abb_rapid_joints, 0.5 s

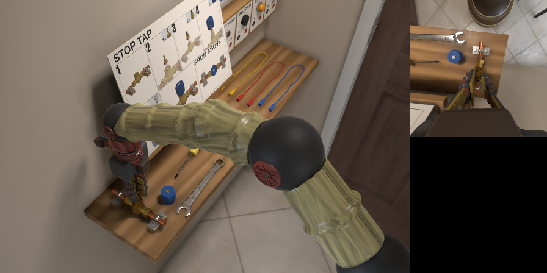R joints 17 7 36 78 -2 57 169, 596 -180 95, 1 -4 -100, 8 100 -4, 13. Torso joints 119. Camera 206 371 1040, 23 -63 -74, -93 -37 3
MoveAbsJ [16.8,7.0,36.4,78.2,-2.4,57.3,169.0], vmax, fine, tool0;
g_MoveTo 13.4;
Set_torso [118.6];

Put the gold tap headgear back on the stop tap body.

MoveAbsJ [16.8,6.9,36.5,78.2,-2.3,57.0,169.0], vmax, fine, tool0;
g_MoveTo 28.7;
